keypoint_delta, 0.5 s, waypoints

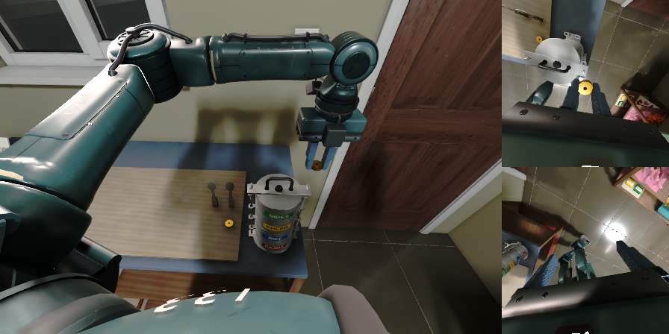R 448 235 0, -1 100 0, 62 1 -78, 110. L 144 293 327, -1 100 0, 100 1 -3, 23. Base. Head 23 43. Camera 613, 0 68 73, 100 0 0

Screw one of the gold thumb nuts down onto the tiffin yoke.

R497499500501500500501499500 L497499500478500500524501499 B499501501 E499500
